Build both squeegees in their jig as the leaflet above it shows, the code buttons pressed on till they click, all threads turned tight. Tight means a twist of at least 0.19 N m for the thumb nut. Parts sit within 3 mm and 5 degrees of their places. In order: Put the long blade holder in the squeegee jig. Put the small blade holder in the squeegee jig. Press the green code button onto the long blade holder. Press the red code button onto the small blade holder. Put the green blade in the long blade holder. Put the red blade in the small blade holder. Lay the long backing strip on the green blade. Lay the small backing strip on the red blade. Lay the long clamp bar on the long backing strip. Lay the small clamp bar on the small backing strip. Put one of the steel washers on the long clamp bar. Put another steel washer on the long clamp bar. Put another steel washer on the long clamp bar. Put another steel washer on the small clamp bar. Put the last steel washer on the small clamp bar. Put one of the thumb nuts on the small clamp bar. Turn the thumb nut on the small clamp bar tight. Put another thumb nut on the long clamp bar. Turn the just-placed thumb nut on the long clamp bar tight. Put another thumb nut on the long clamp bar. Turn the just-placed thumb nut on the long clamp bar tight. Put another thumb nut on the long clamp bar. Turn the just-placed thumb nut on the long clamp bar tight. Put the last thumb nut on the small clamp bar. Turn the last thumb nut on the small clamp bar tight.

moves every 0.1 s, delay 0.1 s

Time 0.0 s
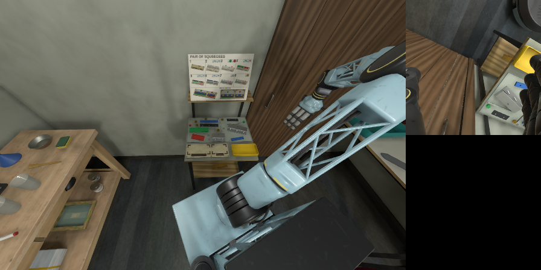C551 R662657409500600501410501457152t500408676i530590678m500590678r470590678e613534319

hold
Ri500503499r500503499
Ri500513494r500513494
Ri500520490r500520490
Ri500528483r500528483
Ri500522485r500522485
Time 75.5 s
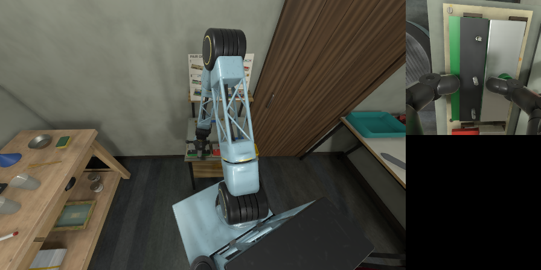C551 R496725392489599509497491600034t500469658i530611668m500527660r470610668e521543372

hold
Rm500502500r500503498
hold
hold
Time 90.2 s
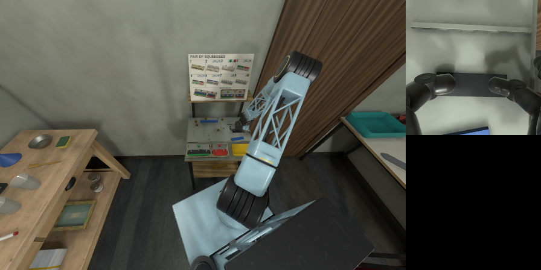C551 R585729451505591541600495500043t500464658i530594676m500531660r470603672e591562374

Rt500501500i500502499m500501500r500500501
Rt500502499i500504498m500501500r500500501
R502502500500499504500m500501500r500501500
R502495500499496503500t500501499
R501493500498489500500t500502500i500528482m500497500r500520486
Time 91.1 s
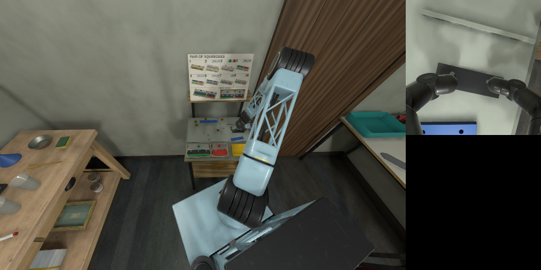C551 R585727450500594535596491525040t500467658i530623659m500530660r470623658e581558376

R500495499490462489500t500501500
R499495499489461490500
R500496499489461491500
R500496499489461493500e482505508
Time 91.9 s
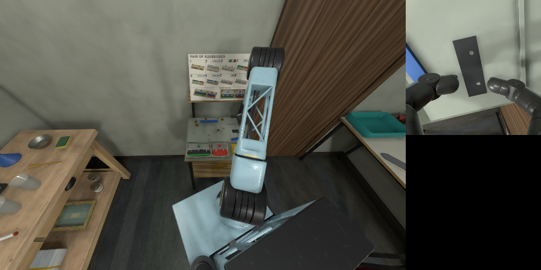C551 R585724449500600509526492596037t500468658i530625657m500529660r470624657e563559383

R500499500497490500500
R500500499499497500500
hold
hold
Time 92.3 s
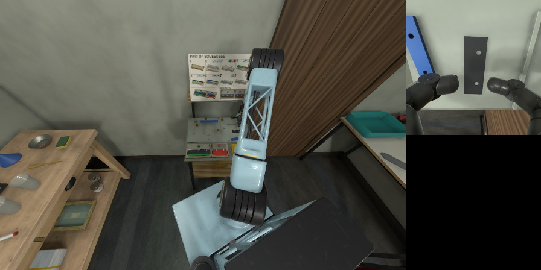C551 R585723449500600502501498600037t500468658i530625657m500529660r470624657e563560384

R499510502500500500500
R499520503
R499525503
R499519502
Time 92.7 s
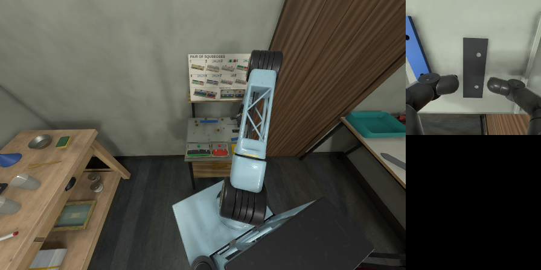C551 R585727449500600501501499600037t500468658i530625657m500529660r470624657e564563386

R499511500
hold
Rt500501500m500499500
Rt500504500m500495500
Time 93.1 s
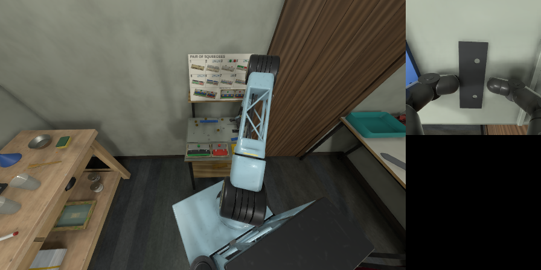C551 R585732450500600501501499600037t500468657i530625657m500529660r470624657e564567388

hold
R500502499t500504501
Rt500503501m500496501
Rt500503501
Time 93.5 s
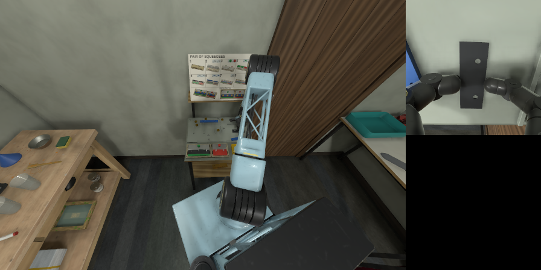C551 R584732450500600501501499600029t500472657i530625657m500524659r470624657e564567388

Rt500499500m500499500
Rt500501499i500498502m500496498r500498502
Rt500503498i500495504m500493496r500494505
Rt500505498i500493506m500491496r500493506
R500501500i500492506r500492506
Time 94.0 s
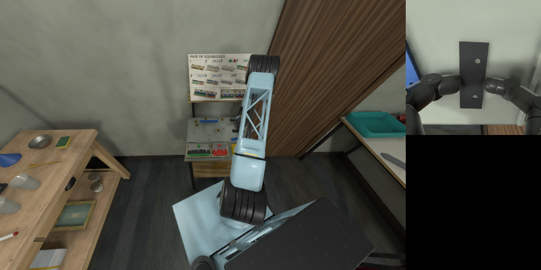C551 R585732450500600501501499600028t500471657i530622659m500523660r470621660e564567388

R500497500t500506498i500492506m500490496r500492506
R500493500i500492506r500492506
R500488499t500507498i500492505r500492505
R500485499i500492505r500492505
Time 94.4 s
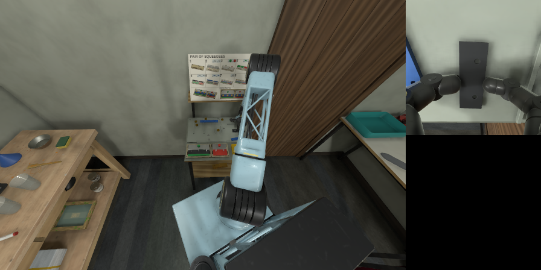C551 R584730450500600502501498600028t500471658i530613666m500523660r470613666e564566387

R500484500i500492505r500492505
R500485500i500493504r500492505
R500489500i500493504r500492505
Ri500493504r500491504
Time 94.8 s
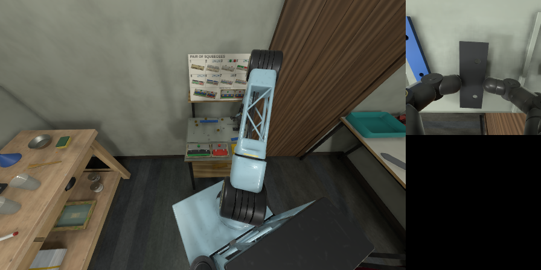C551 R584725449500600502501498600028t500472658i530605671m500523660r470605671e563562384

Ri500494503r500492504
Rt500507497i500494503
R499500499
R492499492
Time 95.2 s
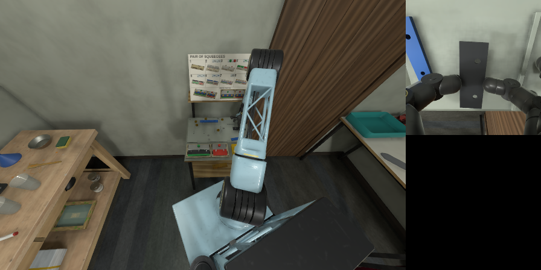C551 R584724449500600502501498600028t500472658i530596675m500523660r470595676e563561384

R484498483500499500500
R473497472499499500500
R466496463
R460496458499499500500
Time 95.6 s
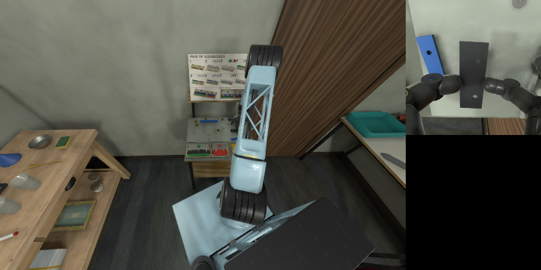C551 R579723443500600501500499600028t500472658i530595676m500523660r470594676e560557382

R460496457499499501500
R459496457498499501500
R460497457
R461496458
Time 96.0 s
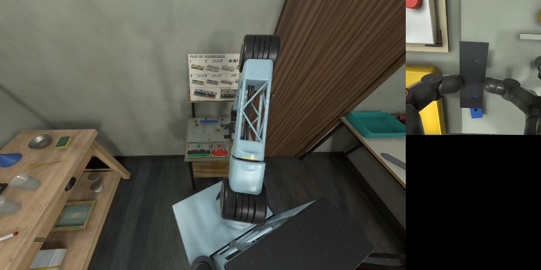C551 R560722423499600500499500600028t500472658i530595676m500523660r470594676e551548377

R464496461498499501500
R472497470
R481499480
R490500490
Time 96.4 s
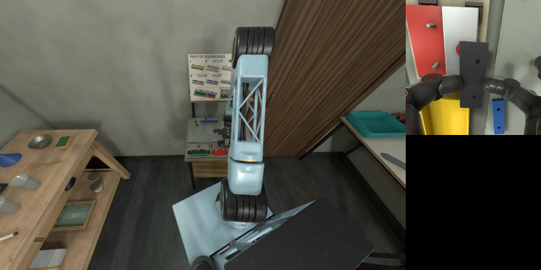C551 R548720410499600499498501600028t500472658i530595676m500523660r470594676e544542373

R497500496
hold
hold
R495500490
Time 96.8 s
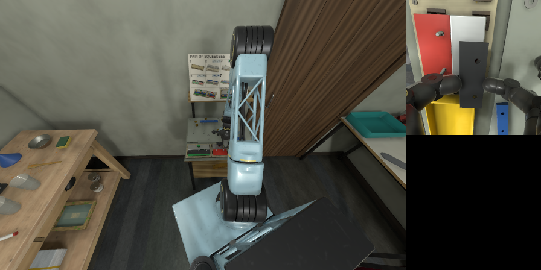C551 R545720407498600498498502600028t500472658i530595676m500523660r470594676e542542372

R490501479499499500500
R485501471
R484501471498499499500
R488503477
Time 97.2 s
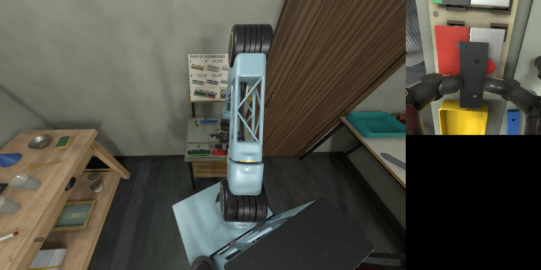C551 R541721399499600497497503600028t500472658i530595676m500523660r470594676e540540371

R492506486
R497507494
R499506498
R500504500
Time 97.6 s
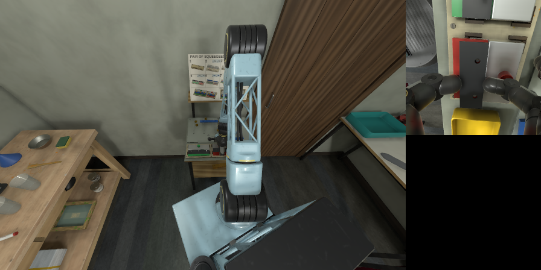C551 R538723393499600496497504600028t500472658i530595676m500523660r470594676e537541372

hold
hold
hold
R500501500
R500502500t500505497m500493497
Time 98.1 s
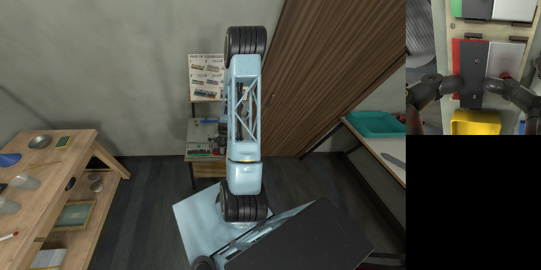C551 R538724394499600496497504600028t500472658i530595676m500523660r470594676e537542372

R500502500t500502499m500497499
Rt500499500m500501500
hold
Rt500498500m500502500
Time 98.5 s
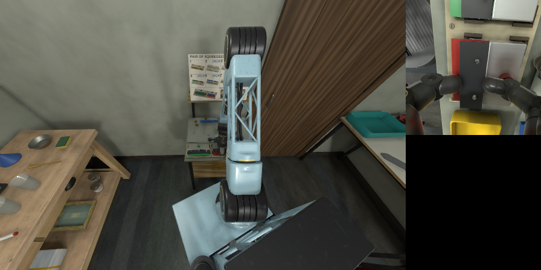C551 R538725394499600496497504600028t500471658i530595676m500523660r470594676e537542373

hold
Rt500496500m500505500
Rt500497500m500505500
Rt500498500m500505500
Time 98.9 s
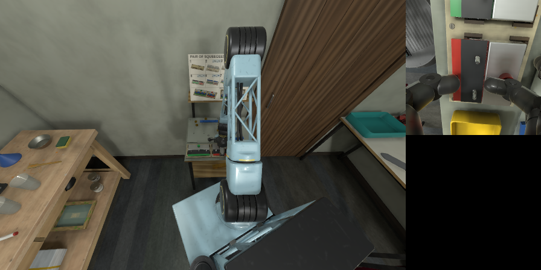C551 R538725394499600496497504600033t500469658i530595676m500525659r470594676e537542373

Rm500504501
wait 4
R499492505501503500500m500503502
R497485514502508500500t500504500i500530481m500501502r500530480
R493488533506517499500t500507500m500495500
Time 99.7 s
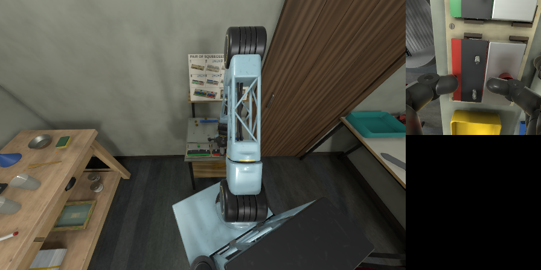C551 R538724394499600497498503600038t500468658i530595676m500529660r470594676e537541372

R490497551510526499500t500506500
R487502561512532500500t500504500m500495499r500509493
R487502563513534502500t500500499i500501499m500498499r500502499
R487502564513534503500t500501499i500498502m500495498r500498502
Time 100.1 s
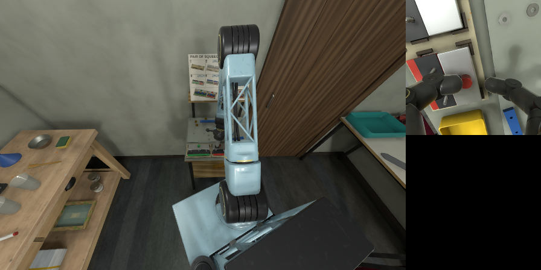C551 R535721412500600508531492595028t500473658i530624658m500525660r470624657e530542372

R486503564513533504500t500500499i500500499m500499500r500500501
R486503565514533506500i500501499m500499500
R486502564515533507500t500502499i500499501m500496499r500497503
R488503564515533509500t500501501i500504496m500501501r500501499
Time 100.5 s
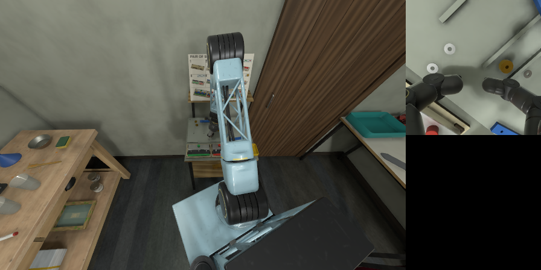C551 R529722439502597525572481567025t500474657i530622660m500522659r470624658e523548377

R486503564515532510500i500504497r500501499
R487503563515530511500
R488502559515528511500i500502498
R491502547512522510500
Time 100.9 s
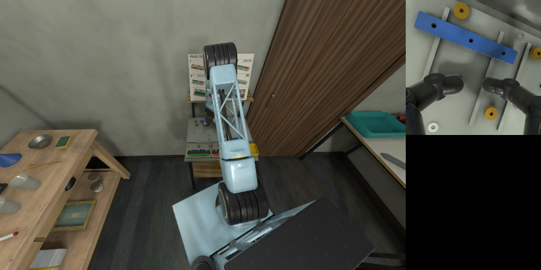C551 R524723466505591541596484524024t500475658i530624658m500523660r470624657e520557383

R494501532509515508500
R497501516505508504500
R499500506
hold
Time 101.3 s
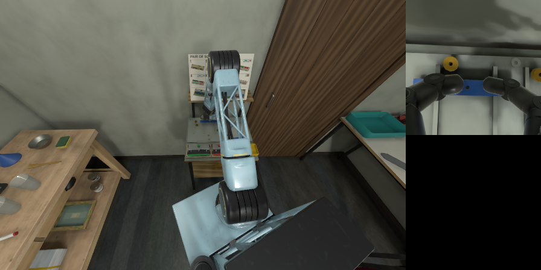C551 R521723480507586551600493499024t500475658i530625657m500523660r470625657e524564388

hold
R502507503
R501513507
R501516509
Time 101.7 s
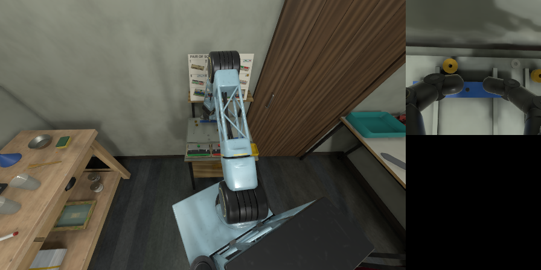C551 R521723481507586551600493499024t500475658i530625657m500523660r470625657e525565389

R501512508
R501507504
hold
hold
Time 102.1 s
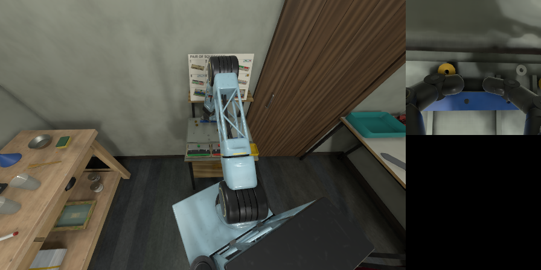C551 R521729484506586551600493499024t500475658i530625657m500523660r470625657e526570391

hold
hold
R501501494499500500500
R501499489498500500500t500499501
